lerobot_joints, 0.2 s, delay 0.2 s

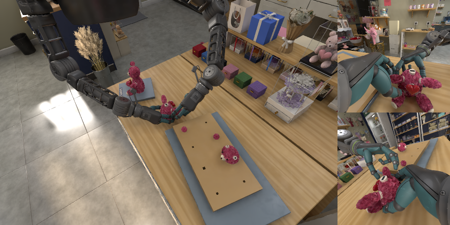R joints 16 4 -55 73 70 -33 2, 366 211 37, -45 68 -58, 84 55 1, 75, tips 17 1 124, 25 89 126, 6 92 125, -10 43 55. L joints -10 58 -19 100 109 -44 -38, 392 264 78, -21 -53 -82, -84 53 -12, 56, tips 14 -12 125, 23 -85 126, 2 -82 125, -10 -40 66. Torso joints 438. Base. Camera 929 211 729, -63 1 -78, 13 99 -9
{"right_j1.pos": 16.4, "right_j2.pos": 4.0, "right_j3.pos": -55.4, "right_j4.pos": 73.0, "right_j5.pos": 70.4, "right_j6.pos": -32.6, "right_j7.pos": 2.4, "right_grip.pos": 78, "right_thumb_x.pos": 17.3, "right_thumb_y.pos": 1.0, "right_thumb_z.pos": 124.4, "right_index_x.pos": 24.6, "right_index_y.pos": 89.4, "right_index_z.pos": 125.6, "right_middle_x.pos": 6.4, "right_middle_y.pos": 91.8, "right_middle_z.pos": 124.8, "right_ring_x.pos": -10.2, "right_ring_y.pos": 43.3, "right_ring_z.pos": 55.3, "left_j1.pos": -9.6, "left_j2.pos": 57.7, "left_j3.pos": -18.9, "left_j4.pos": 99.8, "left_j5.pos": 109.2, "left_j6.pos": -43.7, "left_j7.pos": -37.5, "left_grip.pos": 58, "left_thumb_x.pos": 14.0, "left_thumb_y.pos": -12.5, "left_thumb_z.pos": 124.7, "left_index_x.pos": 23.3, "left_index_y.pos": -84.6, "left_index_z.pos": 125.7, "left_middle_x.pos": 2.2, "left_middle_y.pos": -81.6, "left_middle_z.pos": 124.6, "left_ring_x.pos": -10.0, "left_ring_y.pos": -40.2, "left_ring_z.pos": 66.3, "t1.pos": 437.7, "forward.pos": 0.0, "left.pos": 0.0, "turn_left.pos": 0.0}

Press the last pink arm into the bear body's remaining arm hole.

{"right_j1.pos": 16.3, "right_j2.pos": 4.1, "right_j3.pos": -55.5, "right_j4.pos": 72.8, "right_j5.pos": 70.3, "right_j6.pos": -32.7, "right_j7.pos": 2.5, "right_grip.pos": 62, "right_thumb_x.pos": 19.4, "right_thumb_y.pos": 58.0, "right_thumb_z.pos": 110.3, "right_index_x.pos": 21.4, "right_index_y.pos": 60.8, "right_index_z.pos": 122.5, "right_middle_x.pos": 5.9, "right_middle_y.pos": 64.6, "right_middle_z.pos": 119.6, "right_ring_x.pos": -10.2, "right_ring_y.pos": 42.8, "right_ring_z.pos": 55.7, "left_j1.pos": -8.6, "left_j2.pos": 59.2, "left_j3.pos": -15.9, "left_j4.pos": 97.3, "left_j5.pos": 112.0, "left_j6.pos": -47.3, "left_j7.pos": -38.7, "left_grip.pos": 92, "left_thumb_x.pos": 14.6, "left_thumb_y.pos": 5.0, "left_thumb_z.pos": 124.2, "left_index_x.pos": 23.3, "left_index_y.pos": -98.8, "left_index_z.pos": 125.7, "left_middle_x.pos": 5.7, "left_middle_y.pos": -98.0, "left_middle_z.pos": 125.3, "left_ring_x.pos": -10.0, "left_ring_y.pos": -40.2, "left_ring_z.pos": 66.6, "t1.pos": 437.6, "forward.pos": -0.1, "left.pos": -0.1, "turn_left.pos": 0.0}
